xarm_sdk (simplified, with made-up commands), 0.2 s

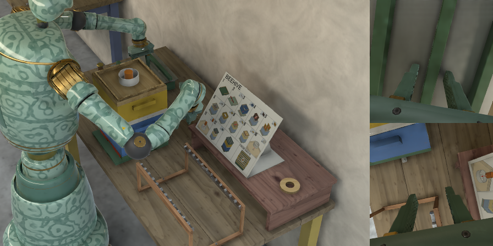R 469 -335 223, 0 35 -94, 100 0 0, 45. L 611 263 77, -1 -21 -98, -100 5 0, 41. Base. Camera -428 -1832 1664, 40 66 -64, 86 -52 0
right.set_servo_cartesian([468.6, -335.3, 223.5, -179.9, -20.2, 89.8])
right.set_gripper_position(351)
left.set_servo_cartesian([611.0, 263.3, 76.9, 180.0, -12.0, -92.7])
left.set_gripper_position(316)
base.move(0.0, 0.0, 0.0)

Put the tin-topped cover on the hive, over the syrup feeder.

right.set_servo_cartesian([468.5, -335.2, 223.4, -179.9, -20.2, 89.8])
left.set_servo_cartesian([610.9, 262.5, 77.2, 180.0, -11.9, -92.7])
left.set_gripper_position(7)
base.move(0.0, -0.1, 0.0)
